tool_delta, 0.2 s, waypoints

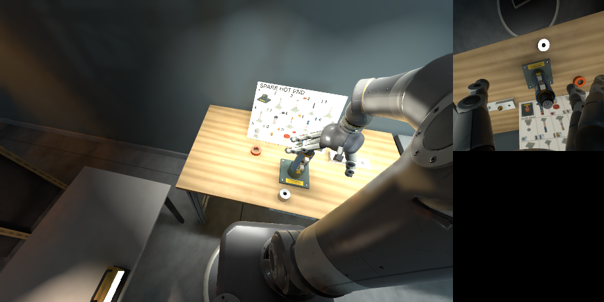R 350 558 352, 0 100 -1, -86 0 51, 152, tips 0 -92 176, 30 124 158, 0 91 178, -30 124 157. Base. Head 4 55. Camera 1606, 0 82 58, 100 0 0

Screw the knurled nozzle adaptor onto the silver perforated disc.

R500500500500500500500t500500500i500502499m500500500r500500500 B462500485
